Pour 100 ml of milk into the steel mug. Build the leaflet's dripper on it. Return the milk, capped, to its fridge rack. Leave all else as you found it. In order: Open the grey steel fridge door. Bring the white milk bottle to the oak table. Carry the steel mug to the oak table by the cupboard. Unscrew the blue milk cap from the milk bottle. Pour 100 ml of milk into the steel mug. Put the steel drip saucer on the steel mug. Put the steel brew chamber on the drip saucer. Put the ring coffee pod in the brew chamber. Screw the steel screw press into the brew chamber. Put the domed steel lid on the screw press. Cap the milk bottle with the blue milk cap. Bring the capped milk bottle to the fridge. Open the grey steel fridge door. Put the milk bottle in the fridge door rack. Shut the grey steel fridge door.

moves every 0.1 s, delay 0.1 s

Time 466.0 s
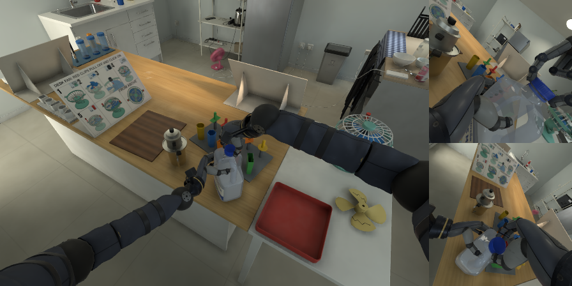C546 R513631370500600500446500584033t515522624i524571625m505569625r489543556l478542550e591579301 L511655376593517533534500406061t515494624i521418625m504418625r488416621l473411609e424624282 E508546

R499499500500518500500e493512499
R499499500499537500500
R499499501499548499500
R499499501500552499500
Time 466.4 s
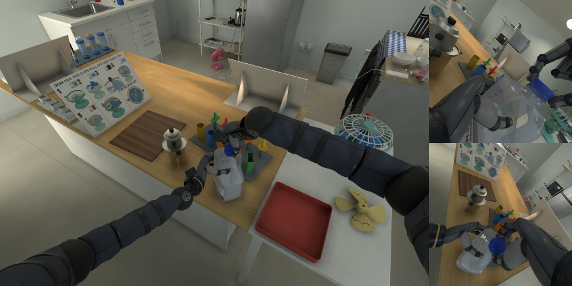C546 R513631370500600499479500598032t512523624i524570625m505570625r489543556l478542550e584584301 L511655376593517533534500406061t515494624i521418625m504418625r488416622l473411609e423624282 E508546

R500499501501553499500t510539484
R501499501500554499500t515539484m500481492e453503510
R502499500499554499500
R501499499499553499500t521538485i497485495e447492509
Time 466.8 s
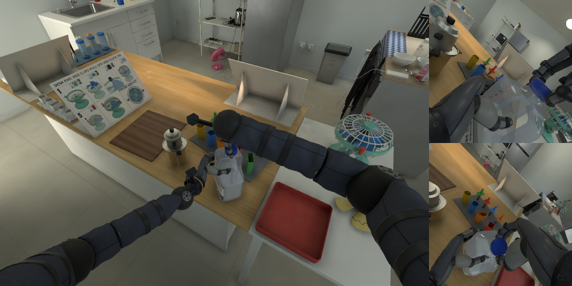C546 R513631370499600500552500586030t503524623i525567624m507571625r489543556l478542550e566586305 L511655376593517533533500406061t515494624i521418625m504418625r488416622l473411609e424624282 E508546

R501499498499543499500t525536486i496487496e458484508 Li500527495r500507500l499499500
R500500499500494500500t530535487i496490497e506502499 L500500499500500500500
Rt533535487m497478491
L502499500m500516496l500502501
